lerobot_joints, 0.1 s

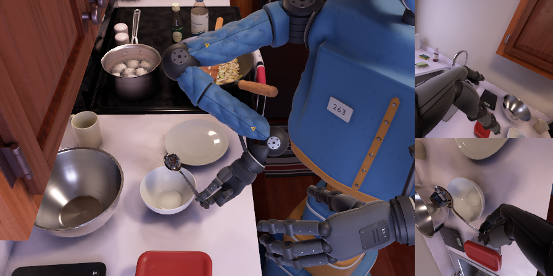R joints 81 32 -120 129 17 -100 -75, 452 -190 111, 99 -8 -7, -9 -27 -96, 0, tips 17 40 123, 24 53 124, 6 52 124, -14 43 56. L joints 52 21 -16 113 59 -78 66, 529 76 406, 2 -87 -49, -100 2 -9, 96, tips 17 13 122, 29 -106 124, 6 -107 125, -18 -107 121. Torso joints 477. Camera 864 223 909, -51 -49 -71, -70 72 0
{"right_j1.pos": 80.9, "right_j2.pos": 32.2, "right_j3.pos": -119.6, "right_j4.pos": 128.7, "right_j5.pos": 16.9, "right_j6.pos": -99.7, "right_j7.pos": -74.9, "right_grip.pos": 0, "right_thumb_x.pos": 17.0, "right_thumb_y.pos": 39.8, "right_thumb_z.pos": 123.4, "right_index_x.pos": 24.1, "right_index_y.pos": 53.3, "right_index_z.pos": 124.1, "right_middle_x.pos": 5.6, "right_middle_y.pos": 52.4, "right_middle_z.pos": 124.1, "right_ring_x.pos": -13.5, "right_ring_y.pos": 42.5, "right_ring_z.pos": 56.1, "left_j1.pos": 51.8, "left_j2.pos": 21.3, "left_j3.pos": -15.9, "left_j4.pos": 112.9, "left_j5.pos": 59.1, "left_j6.pos": -78.1, "left_j7.pos": 65.6, "left_grip.pos": 100, "left_thumb_x.pos": 16.8, "left_thumb_y.pos": 12.6, "left_thumb_z.pos": 122.0, "left_index_x.pos": 29.1, "left_index_y.pos": -105.9, "left_index_z.pos": 123.5, "left_middle_x.pos": 5.6, "left_middle_y.pos": -106.9, "left_middle_z.pos": 124.6, "left_ring_x.pos": -18.0, "left_ring_y.pos": -107.0, "left_ring_z.pos": 121.0, "t1.pos": 476.8}

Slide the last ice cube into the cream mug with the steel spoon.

{"right_j1.pos": 82.9, "right_j2.pos": 34.3, "right_j3.pos": -120.8, "right_j4.pos": 133.0, "right_j5.pos": 15.5, "right_j6.pos": -99.0, "right_j7.pos": -76.7, "right_grip.pos": 0, "right_thumb_x.pos": 20.7, "right_thumb_y.pos": 61.9, "right_thumb_z.pos": 114.3, "right_index_x.pos": 22.2, "right_index_y.pos": 36.0, "right_index_z.pos": 115.4, "right_middle_x.pos": 5.6, "right_middle_y.pos": 45.9, "right_middle_z.pos": 120.9, "right_ring_x.pos": -13.4, "right_ring_y.pos": 42.2, "right_ring_z.pos": 56.4, "left_j1.pos": 51.8, "left_j2.pos": 21.3, "left_j3.pos": -15.9, "left_j4.pos": 112.9, "left_j5.pos": 59.0, "left_j6.pos": -78.1, "left_j7.pos": 65.6, "left_grip.pos": 100, "left_thumb_x.pos": 16.8, "left_thumb_y.pos": 12.6, "left_thumb_z.pos": 122.0, "left_index_x.pos": 29.1, "left_index_y.pos": -105.9, "left_index_z.pos": 123.5, "left_middle_x.pos": 5.6, "left_middle_y.pos": -106.9, "left_middle_z.pos": 124.6, "left_ring_x.pos": -18.0, "left_ring_y.pos": -107.0, "left_ring_z.pos": 121.0, "t1.pos": 476.8}
